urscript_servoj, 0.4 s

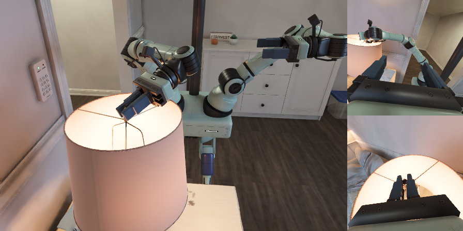R joints -1 40 49 67 65 -90 85, 587 -180 1205, 67 -64 -38, -69 -72 -1, 13. L joints -77 -29 -70 90 38 91 98, 271 207 1287, -4 -100 -7, -100 4 6, 94. Torso joints 317. Camera 1123 -27 1511, -86 -5 -50, -7 100 1
servoj([-0.0205, 0.7006, 0.8527, 1.1680, 1.1303, -1.5712, 1.4882]) # right
rq_move(219) # right
servoj([-1.3507, -0.5071, -1.2202, 1.5784, 0.6637, 1.5870, 1.7075]) # left
rq_move(0) # left
set_torso([0.317])

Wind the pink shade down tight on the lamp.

servoj([0.0569, 0.6410, 0.8989, 1.2618, 1.1673, -1.4695, 1.4571]) # right
rq_move(179) # right
servoj([-1.3491, -0.5068, -1.2178, 1.5800, 0.6640, 1.5858, 1.7075]) # left
